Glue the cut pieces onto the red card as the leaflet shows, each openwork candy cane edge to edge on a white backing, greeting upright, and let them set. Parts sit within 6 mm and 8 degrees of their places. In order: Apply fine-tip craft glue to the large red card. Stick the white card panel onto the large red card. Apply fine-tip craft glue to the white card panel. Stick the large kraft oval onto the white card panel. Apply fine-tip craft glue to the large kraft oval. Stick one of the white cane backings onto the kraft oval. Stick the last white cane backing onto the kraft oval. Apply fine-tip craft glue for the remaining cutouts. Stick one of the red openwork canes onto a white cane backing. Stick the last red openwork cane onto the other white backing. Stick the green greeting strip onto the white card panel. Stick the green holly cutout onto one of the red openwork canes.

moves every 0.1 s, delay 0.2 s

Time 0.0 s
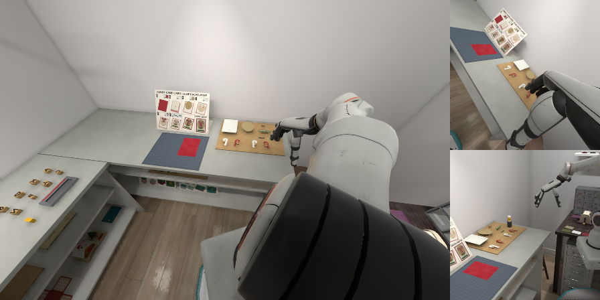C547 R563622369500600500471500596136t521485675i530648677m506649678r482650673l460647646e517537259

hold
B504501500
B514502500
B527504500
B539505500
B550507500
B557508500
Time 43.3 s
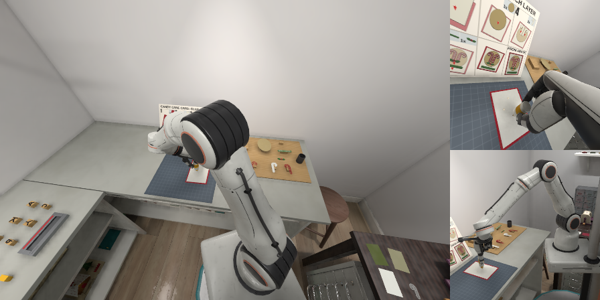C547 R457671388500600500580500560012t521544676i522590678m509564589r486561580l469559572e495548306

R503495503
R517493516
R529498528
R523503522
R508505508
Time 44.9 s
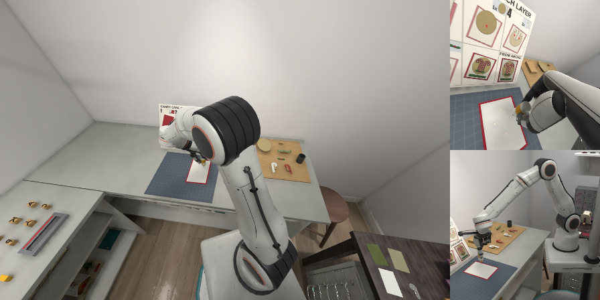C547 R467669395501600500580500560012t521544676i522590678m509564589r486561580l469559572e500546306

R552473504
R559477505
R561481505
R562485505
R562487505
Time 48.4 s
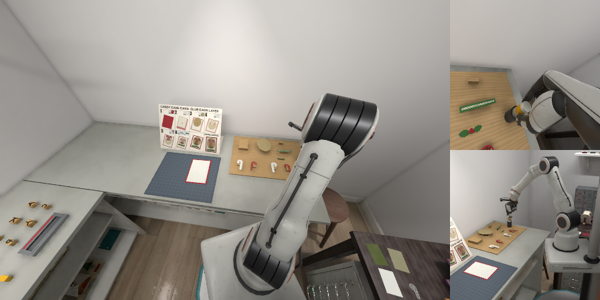C547 R621670410500600500580500560016t521541676i522593678m509564589r486561580l469559572e552548313

R498499499t501498500m500499506r500499504l501499505
R497499499m500499510r500496506l501499503
Rm500500508r500497505l500500502
Rm499500507l500500502
Rr500500503l500500502
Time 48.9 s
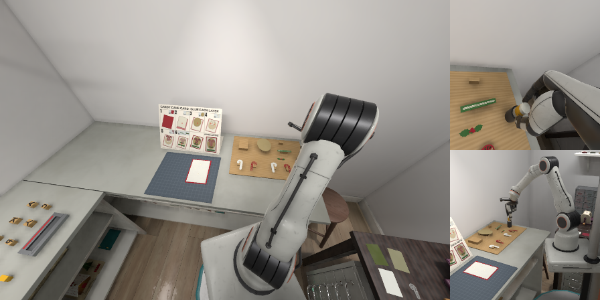C547 R620670410500600500580500560022t521537676i522597678m509562597r486559587l469557579e552547313

Rr500501502l501500502
R500496499t500496500i500504500m500500501r500501502l501500502
R499491499l501500502
R499484499t500495500i500505500l500500502
R499479500t500492500i499508500l500499502
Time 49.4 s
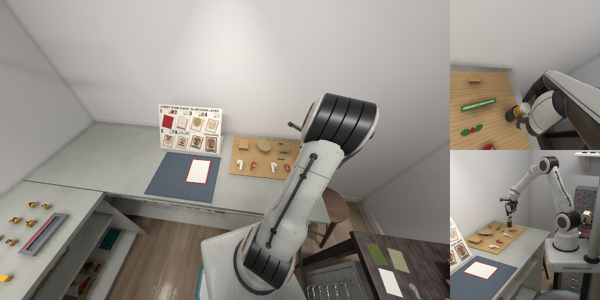C547 R620669410500600500580500560023t521535676i522598678m509562605r486557593l470556582e552547313

R495479502501502500500t500487500i499513500
R487485507501505501500
R476491514501508501500t500494500
R464496522501512501500i500501500
R454500528502516501500
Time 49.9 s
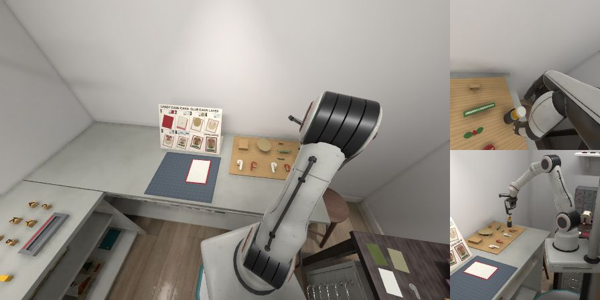C547 R617660411500600501582500557045t521521676i521612678m509562605r486557594l469555585e549545310

R449505531503517501500
R447509533503518501500
R446513533503518501500
R448517531503518501500
R451522529503517501500
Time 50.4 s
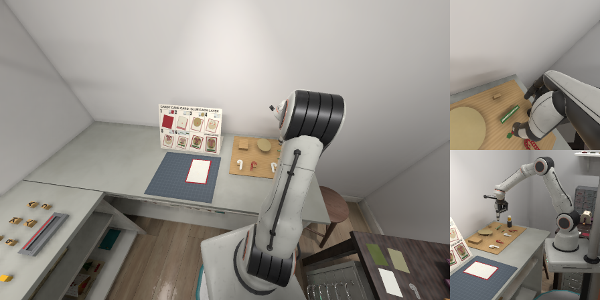C547 R594661427499600506595499531047t521519676i521613678m509562605r486557594l469555585e541549320

R459525525502513501500
R471526517502509501500
R482523510502506501500
R492517504
R498509501500500500500
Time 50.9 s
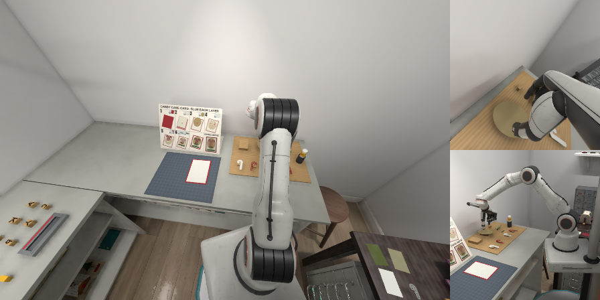C547 R571672440500599511600499504047t521519676i521613678m509562605r486557594l469555585e532561337

hold
R500500499
hold
hold
hold
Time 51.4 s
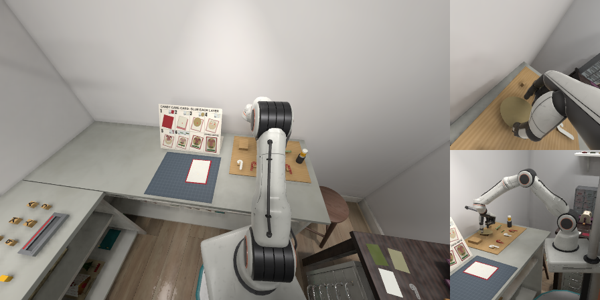C547 R568679443501599512600499500047t521519676i521613678m509562605r486557594l469555585e531565340

hold
R501498499
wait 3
R501503500
R502506500
R502507500
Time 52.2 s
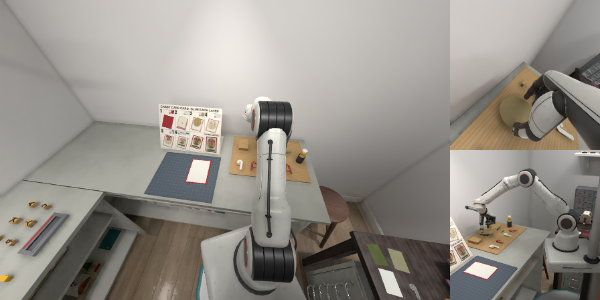C547 R568679442500599512600500501047t521519676i521613678m509562605r486557594l469555585e531564340

R500505499
hold
hold
R500501499
hold
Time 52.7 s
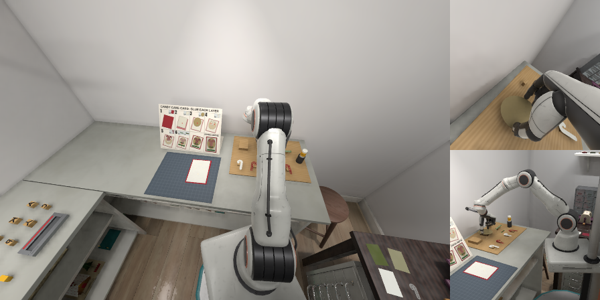C547 R569681443500599512600500501047t521519676i521614678m509562605r486557594l469555585e531566341

Rt500504500
R500500498500501500500t500506500
hold
R500500499500500500500t500505500
Rt500501500i500498500
Rt501505500i501494500m500500497r500501497l501500498
Ri501493500m500499495r500500496l501501496
Rt501507499i501492499r500500496
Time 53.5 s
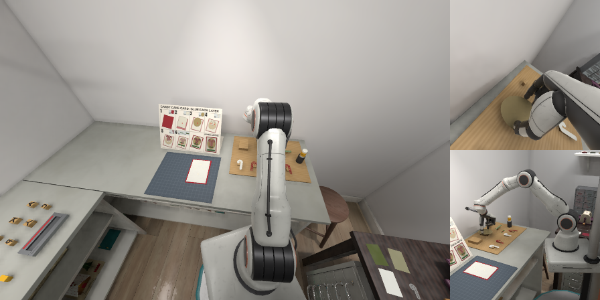C547 R569681443500599512600500500043t521524677i521614678m509562605r486557594l469555585e532566341

Rt500508499i500493499m500500495r500500496l501501496
Rt500508499i500494499m500500495r500500496l501501497
Rr500500496l501501497
Rt500503500m500500497l500500498
R499496498t500497500i500501500m500500501r499500500l501500500
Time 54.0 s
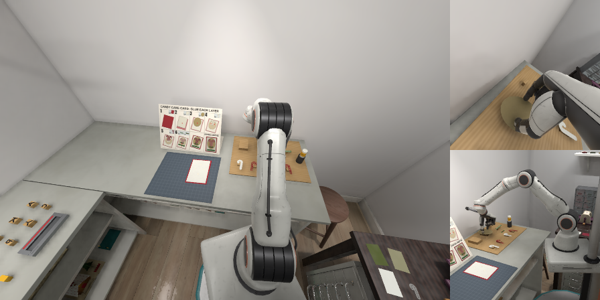C547 R569681443500599512600500500031t522532676i522605678m509561598r486557588l470557579e532566341

R499491499t500490501i500506501m500500506r499500504l500499502
R499485499t500485501i500511501m500501509r500500506l500500505
R499485499m500501508r500500506
R499492499i500505500r500500503l500500502
R498501499r500500503l500499502
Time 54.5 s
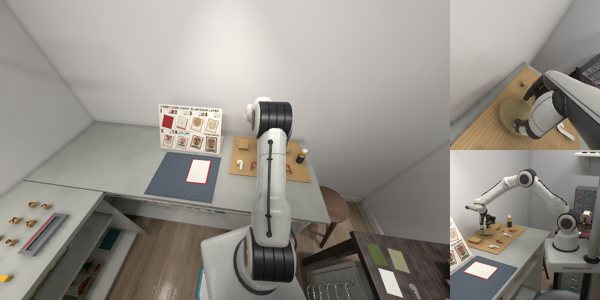C547 R569678443500599512600500500039t522525676i522610678m509561601r486557589l470556580e531564340

R499507498
R499507498r500500501l500499502
R500504499l501500501
hold
hold
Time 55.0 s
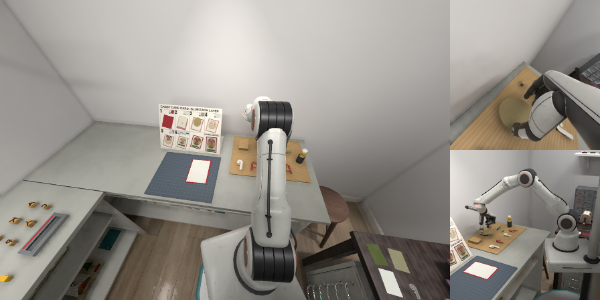C547 R568678442500599512600500500048t522518677i522614678m509562606r486557594l469556584e531564340

hold
R497501499500502500500
R495503499500503499500
R496505499500502499500
R498505500500501500500
R500503500
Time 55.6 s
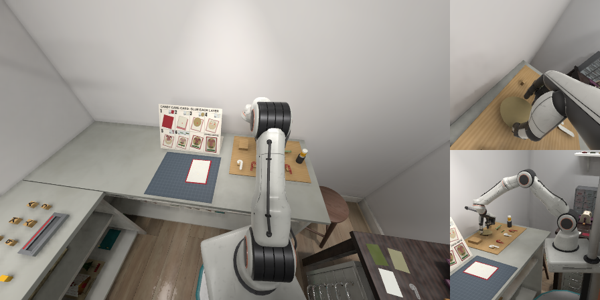C547 R567680443501599512600500498049t522518677i522614678m509562606r486557594l470556584e530566341

hold
hold
hold
Rt500505500i500495500
hold
R500500499t500505500
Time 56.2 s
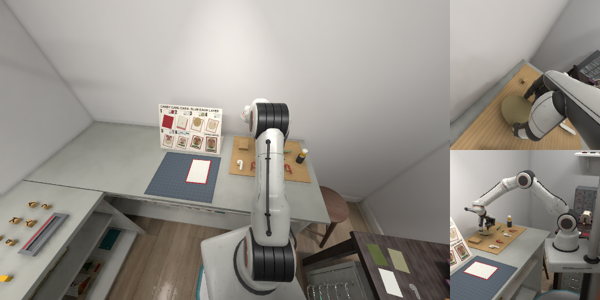C547 R567682443501599512600500497049t522518677i522614678m509562606r486557594l470556584e530567342

Rt500504500i500495500
Rt500504500
R500501499t500501500i500499500
Rt500504499i500496499m500500498r500500498l500500499
Rt500507499i500493499m500499495r500500496l500500496
R499500499r500500496l501500496
Rm500500495r500500496l501501496
Rm500500495r500500496l501501496
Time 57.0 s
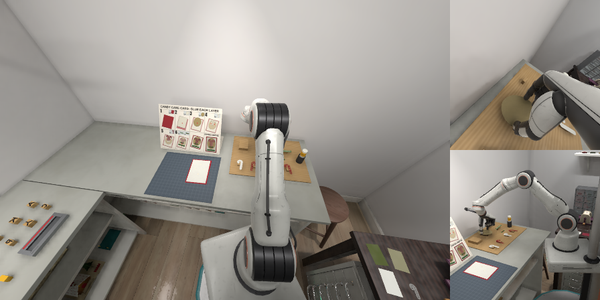C547 R567682443501599512600500497042t521523676i521609678m509562604r486557592l470556583e530567342

Rr500500496
Rm500500496r500501496l500501497
R500497499m500500496r500501496l500501497
R500491498
R495483497m500500496r499501497l500501497
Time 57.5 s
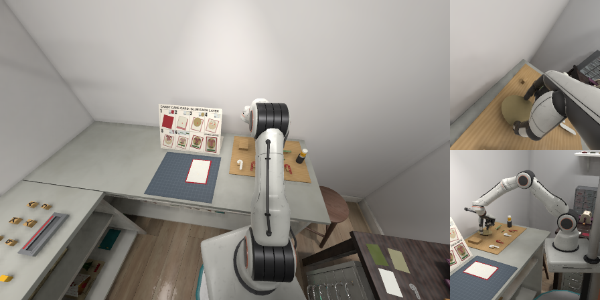C547 R567682443501599512600499497041t521523676i521610678m509561596r486557586l470557577e530567342

R487477494
R474477488500501500500m500501497r499502498l500501498
R460479481
R450484477500501500500m500502498r500502498
R444488474
